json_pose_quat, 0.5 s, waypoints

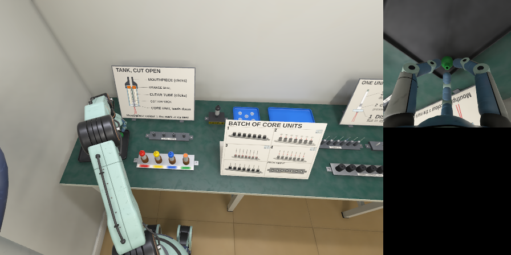R 533 257 37, 0 0 -100, 94 35 0, 28, tips 0 -22 146, 19 11 147, -19 11 147. Base. Camera -42 -171 996, 54 3 -84, 3 -100 -2
{"arm": {"position": [0.533, 0.257, 0.037], "rotation": [0.002, -0.572, -0.820, 0.002], "gripper": 0.028, "thumb": [0.000, -0.022, 0.146], "index": [0.019, 0.011, 0.147], "middle": [-0.019, 0.011, 0.147]}, "base": [0.000, 0.000, 0.000]}

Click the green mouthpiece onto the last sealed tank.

{"arm": {"position": [0.533, 0.256, 0.032], "gripper": 0.019, "thumb": [0.000, -0.018, 0.146], "index": [0.015, 0.008, 0.147], "middle": [-0.014, 0.009, 0.147]}}
